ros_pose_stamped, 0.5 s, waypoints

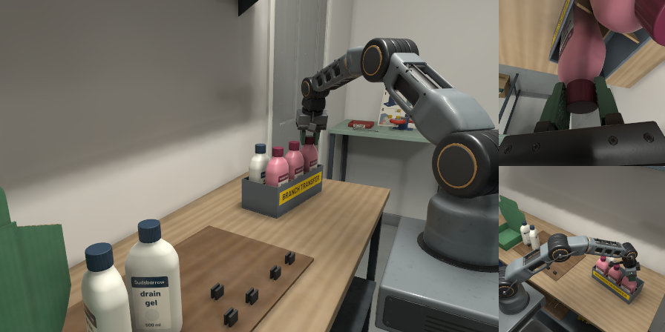R 523 -445 195, 14 -23 -96, 86 51 1, 34. Base. Camera 132 711 456, 46 -84 -28, -88 -48 0
pose: {position: {x: 0.5225, y: -0.4451, z: 0.1954}, orientation: {x: 0.491, y: 0.861, z: -0.064, w: 0.120}}
gripper: {position: 0.0336}
base: {forward: 0.0000, left: 0.0000, turn_left: 0.000}

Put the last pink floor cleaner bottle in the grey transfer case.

pose: {position: {x: 0.5224, y: -0.4453, z: 0.1924}, orientation: {x: 0.491, y: 0.861, z: -0.063, w: 0.119}}
gripper: {position: 0.0516}
